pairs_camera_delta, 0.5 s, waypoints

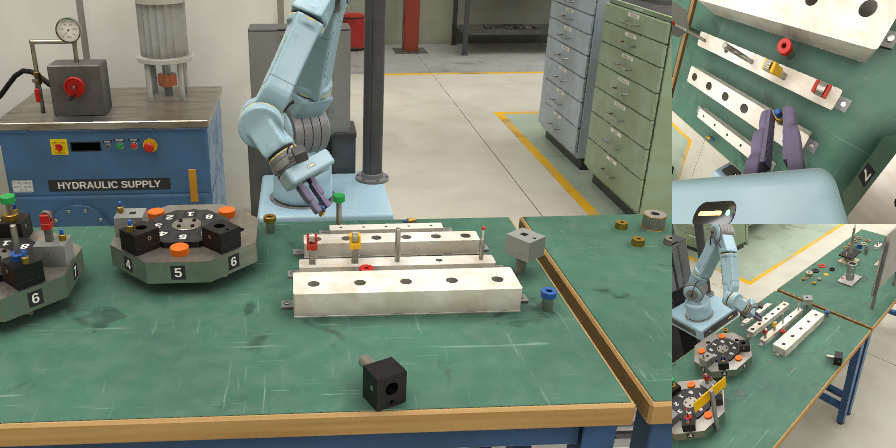R -35 -34 1406, 56 82 -9, -75 46 -49, 11. Base. Camera 655, 0 -92 -40

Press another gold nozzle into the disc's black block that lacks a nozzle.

position x=-141 y=-9 z=-63 rotation rx=-26.3 ry=+1.3 rz=-10.5 grip=-11 | base forward=+0 left=+0 turn_left=+0.0
